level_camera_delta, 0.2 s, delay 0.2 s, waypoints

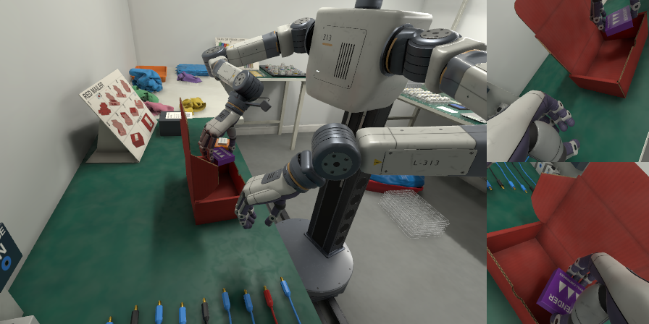R -46 384 668, 0 100 0, -78 0 -62, 56, tips 16 12 125, 21 83 125, 4 83 125, -13 82 122, -28 79 109. L 61 375 390, 0 100 0, 95 0 -31, 20, tips 15 -30 124, 21 -65 126, 4 -64 125, -12 -65 121, -28 -67 109. Base. Camera 496, 3 52 85, 100 -6 0

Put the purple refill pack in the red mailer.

R507538402500534500485t500522497i500487499m500493499r500496500l500500500 L500500500500500500501i500501499m500500501r500500500l500500500 B500500500
